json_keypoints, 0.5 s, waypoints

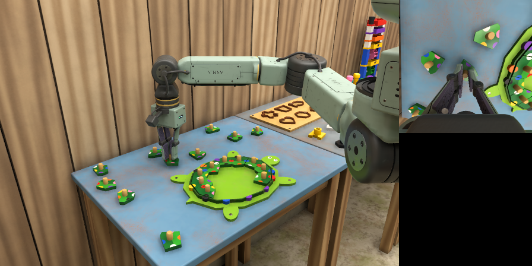R 777 73 37, 0 0 -100, -94 -33 0, 11. Base. Camera 28 551 497, 72 -56 -41, -63 -78 -3
{"arm": {"points": [777.1, 73.0, 156.9, 791.6, 78.4, 36.9, 762.7, 68.3, 36.9]}, "base": [0.0, 0.0, 0.000]}

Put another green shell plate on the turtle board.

{"arm": {"points": [719.2, 56.8, 200.5, 732.4, 58.2, 80.4, 705.6, 54.7, 80.5]}, "base": [-0.2, -0.1, 0.000]}
